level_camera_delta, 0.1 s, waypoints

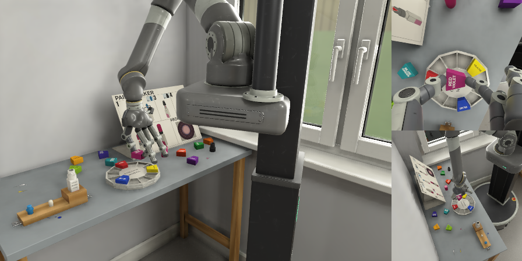R -216 445 1096, 4 100 6, 84 0 -55, 37, tips 0 -33 176, 30 104 172, 0 27 178, -30 100 174. Camera 541, 0 31 95, 100 -1 0

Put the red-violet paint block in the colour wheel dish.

R453501486499481496486t500510497i500495502m500486496r500499501
